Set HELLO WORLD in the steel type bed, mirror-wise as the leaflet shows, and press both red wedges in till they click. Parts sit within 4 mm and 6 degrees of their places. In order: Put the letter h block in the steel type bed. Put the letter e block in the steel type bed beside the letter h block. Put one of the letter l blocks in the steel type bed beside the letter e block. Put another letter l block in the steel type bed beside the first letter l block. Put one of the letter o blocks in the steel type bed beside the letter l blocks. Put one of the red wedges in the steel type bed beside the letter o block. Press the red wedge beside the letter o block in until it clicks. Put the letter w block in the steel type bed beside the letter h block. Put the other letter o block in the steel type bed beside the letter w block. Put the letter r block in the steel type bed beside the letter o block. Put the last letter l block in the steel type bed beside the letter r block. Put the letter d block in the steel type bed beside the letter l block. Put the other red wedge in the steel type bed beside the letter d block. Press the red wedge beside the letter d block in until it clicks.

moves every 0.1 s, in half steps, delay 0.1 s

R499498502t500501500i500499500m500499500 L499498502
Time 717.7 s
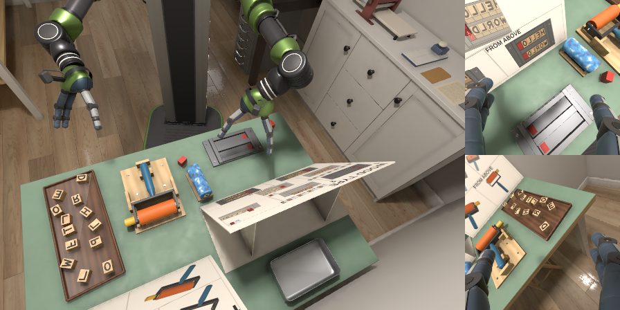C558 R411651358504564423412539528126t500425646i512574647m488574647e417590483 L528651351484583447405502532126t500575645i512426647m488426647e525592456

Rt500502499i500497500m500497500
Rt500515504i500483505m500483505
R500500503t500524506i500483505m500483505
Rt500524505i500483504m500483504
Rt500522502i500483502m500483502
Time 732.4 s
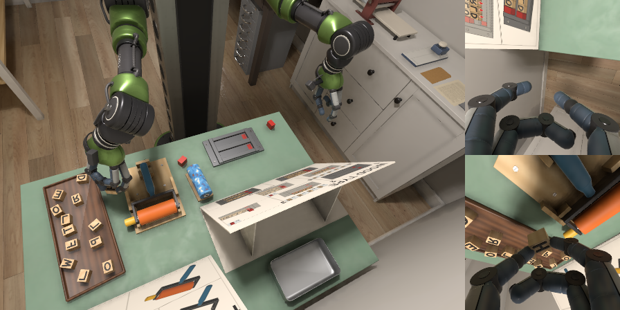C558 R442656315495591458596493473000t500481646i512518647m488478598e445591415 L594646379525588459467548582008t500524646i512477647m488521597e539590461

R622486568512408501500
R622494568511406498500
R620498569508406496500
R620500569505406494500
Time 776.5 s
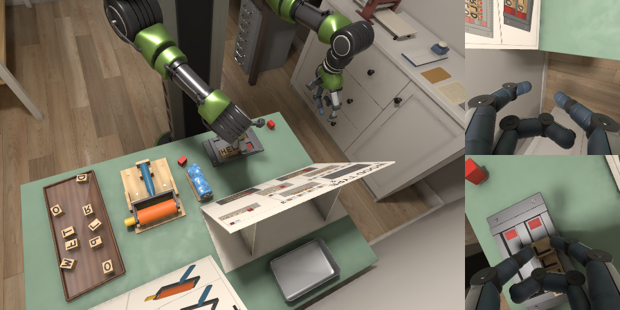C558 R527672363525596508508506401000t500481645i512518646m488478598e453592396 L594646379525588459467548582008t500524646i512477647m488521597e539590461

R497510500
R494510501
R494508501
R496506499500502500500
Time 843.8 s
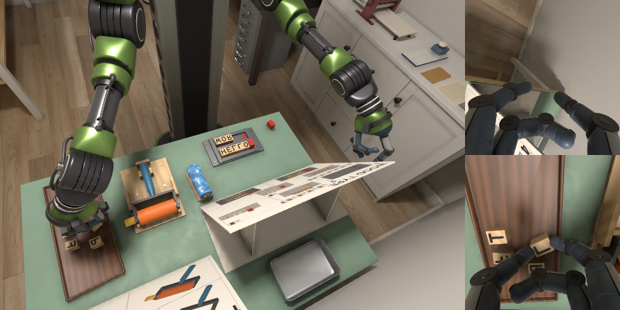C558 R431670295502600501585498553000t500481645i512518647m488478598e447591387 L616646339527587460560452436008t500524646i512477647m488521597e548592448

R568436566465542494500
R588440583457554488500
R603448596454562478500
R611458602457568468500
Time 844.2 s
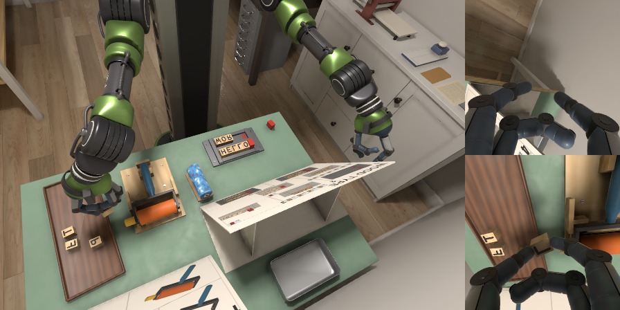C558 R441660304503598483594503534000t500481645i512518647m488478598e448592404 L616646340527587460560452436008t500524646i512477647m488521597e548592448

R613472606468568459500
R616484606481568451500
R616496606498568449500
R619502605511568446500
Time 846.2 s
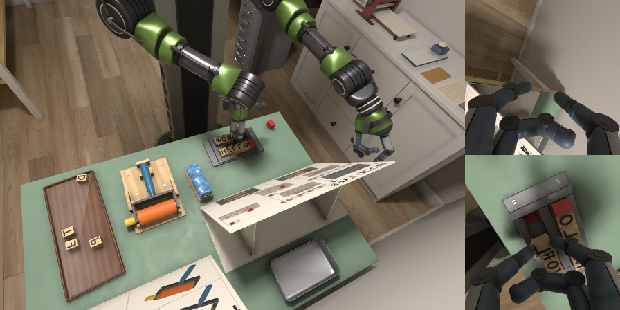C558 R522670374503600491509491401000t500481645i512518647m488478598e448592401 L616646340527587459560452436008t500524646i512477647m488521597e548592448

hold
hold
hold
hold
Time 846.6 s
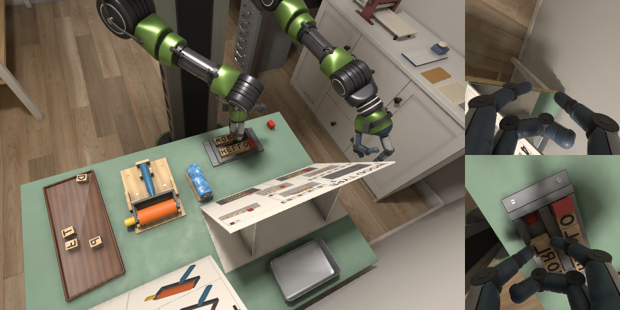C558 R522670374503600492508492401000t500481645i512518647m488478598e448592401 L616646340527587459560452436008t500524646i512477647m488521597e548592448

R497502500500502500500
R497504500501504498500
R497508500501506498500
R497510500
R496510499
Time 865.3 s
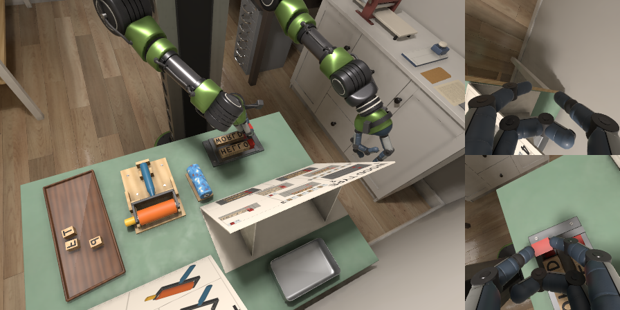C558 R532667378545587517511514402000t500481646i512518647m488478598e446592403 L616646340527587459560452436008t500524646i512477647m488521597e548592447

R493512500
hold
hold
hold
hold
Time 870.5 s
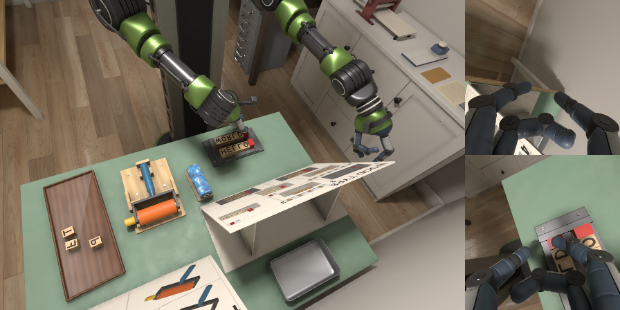C558 R528667381545588517513513402007t500476646i512520647m488478598e442592406 L616646340527587459560452436008t500524646i512477647m488521597e548592448

R499492502t500494500i500509500m500534543
R499484502t500486500i500518500m500558549
R494468498498500499500t500483500i500520500m500557539
R488452493494502498500
R474434485488504496500m500518502
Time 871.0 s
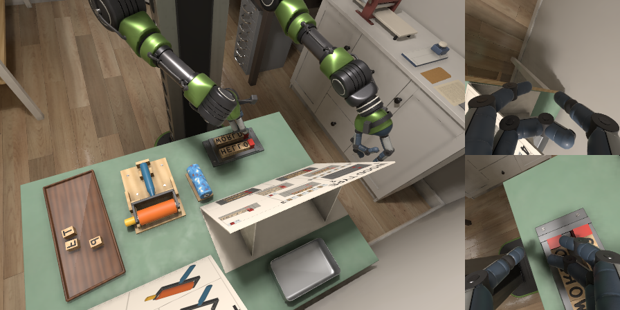C558 R528665381545588517513513402047t500464646i512534647m488523645e442592406 L616646340527587459560452436008t500524646i512477647m488521597e548592447

R461420476482506494500
R443410465474506491500
R432404454467508491500
R419408445462510491500
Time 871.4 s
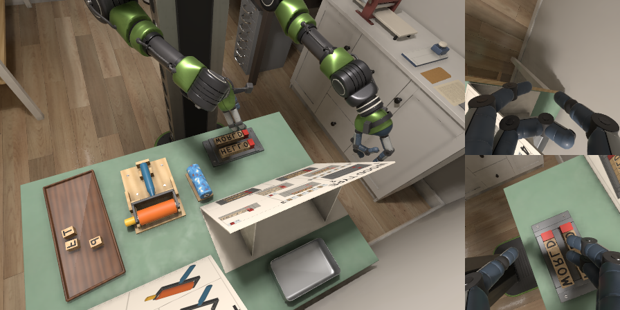C558 R522653377548587508510504401066t500458646i512541647m488540647e435590413 L616646340527587459560452436008t500524646i512477647m488521597e548592447

R409418438456512495500
R398440429453512503500
R390460423452514511500
R383484416456514522500
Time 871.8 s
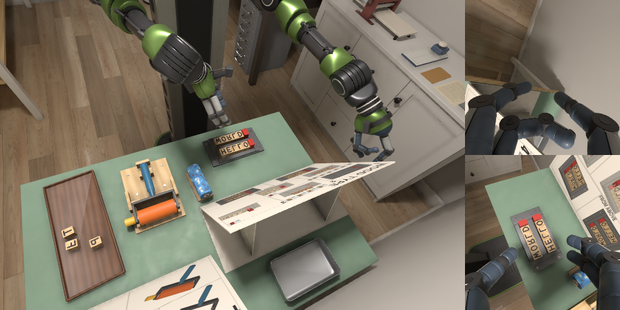C558 R508638366551585485504480402066t500458646i512541647m488541647e429587427 L616646340527587459560452436008t500524646i512477647m488521597e548592447

R381500412465512531500
R389510415475510537500
R402514424483510537500
R426512442489508532500
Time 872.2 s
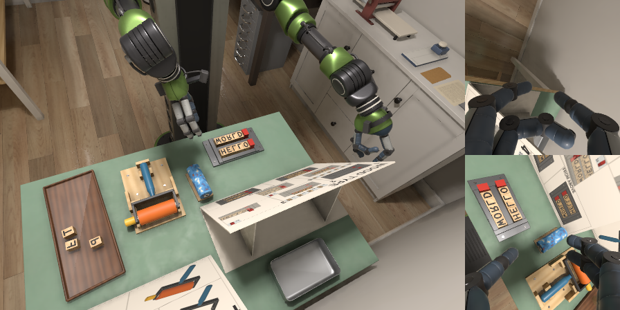C558 R489637351538585464502460408066t500458646i512541647m488541647e434585434 L616646340527587459560452436008t500524646i512477647m488521597e548592447

R448510459493506522500
R470506480496504515500
hold
R496500499
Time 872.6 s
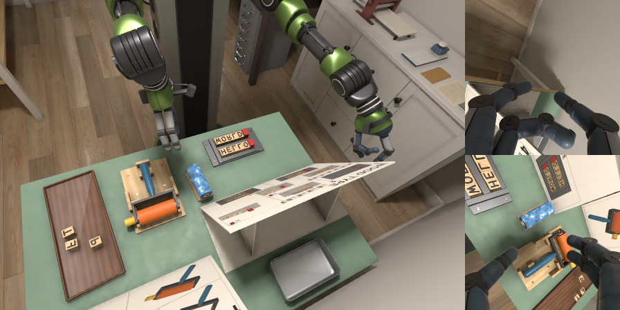C558 R478639343524588458505456410066t500458646i512541647m488541647e437586432 L616646339527587460560452436008t500524646i512477647m488521597e548592447

hold
hold
hold
hold
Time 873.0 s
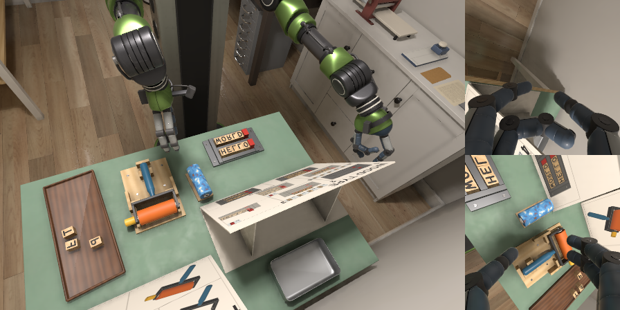C558 R478639343522588458505456410066t500458646i512541647m488541647e437586431 L616646340527587459560452436008t500524646i512477647m488521597e548592447

R499500502
hold
hold
hold
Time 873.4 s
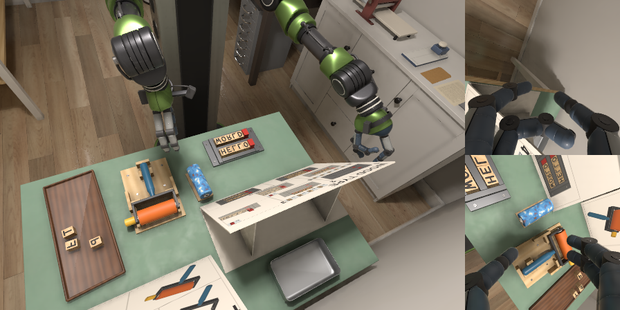C558 R478639343522588458505456410066t500458646i512541647m488541647e437586431 L616646340527587460560452436008t500524646i512477647m488521597e548592447

hold
hold
hold
hold
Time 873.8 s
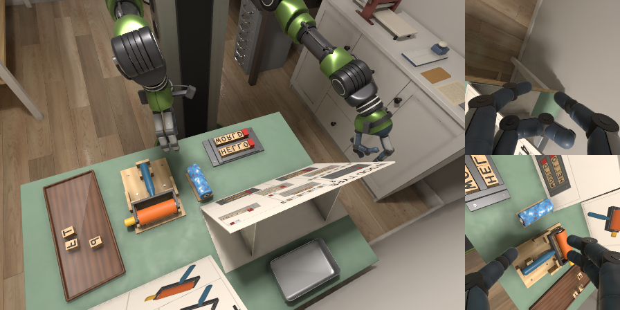C558 R478639343522588458505456410066t500458646i512541647m488541647e437586431 L616646340527587459560452436008t500524646i512477647m488521597e548592447

done
